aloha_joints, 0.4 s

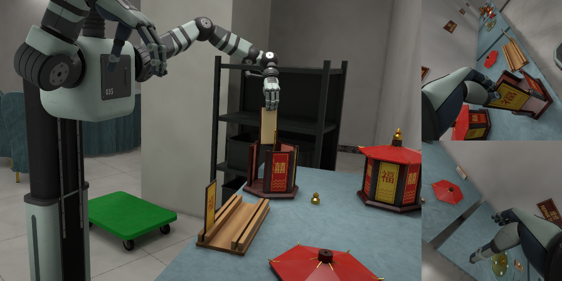R joints 157 -14 -68 112 -65 -22 -7, 428 -364 460, 0 0 -100, 100 0 0, 81, tips 13 -10 103, 18 89 104, 3 90 105, -11 90 102. L joints 145 50 -16 70 -30 -67 -85, 475 463 301, 5 -4 -100, -37 93 -6, 0, tips 12 -33 105, 17 -45 105, 3 -45 105, -10 -42 102. Torso joints 836. Base. Camera 783 -920 487, -35 91 -22, 93 37 4
[2.526, 0.877, -0.281, 1.225, -0.532, -1.170, -1.490, 0.00, 0.012, -0.033, 0.105, 0.017, -0.045, 0.105, 0.003, -0.045, 0.105, -0.010, -0.042, 0.102, 2.745, -0.244, -1.180, 1.963, -1.142, -0.378, -0.129, 1.00, 0.013, -0.010, 0.103, 0.018, 0.089, 0.104, 0.003, 0.090, 0.105, -0.011, 0.090, 0.102, 0.836, 0.000, 0.000, 0.000]

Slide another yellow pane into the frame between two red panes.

[2.283, 0.927, -0.163, 1.146, -0.547, -1.118, -1.535, 0.00, 0.010, -0.043, 0.101, 0.017, -0.039, 0.102, 0.003, -0.044, 0.104, -0.010, -0.040, 0.101, 2.745, -0.244, -1.181, 1.964, -1.142, -0.378, -0.129, 1.00, 0.013, -0.010, 0.103, 0.018, 0.089, 0.104, 0.003, 0.090, 0.105, -0.011, 0.090, 0.102, 0.835, 0.000, 0.000, 0.000]
